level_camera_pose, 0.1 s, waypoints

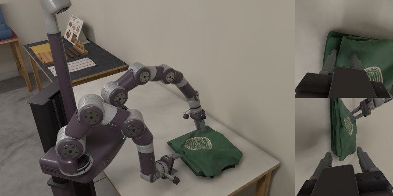R 79 993 1074, 56 42 71, 28 -91 32, 70. L 264 1072 1450, 24 96 -16, 45 -25 -86, 41. Base. Camera 1137, -3 50 87, 100 6 0
R520748519556542571528409532070 L566768612524596484545475414041 B500500500

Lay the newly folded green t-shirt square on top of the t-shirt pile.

L565768613524596484545475414032
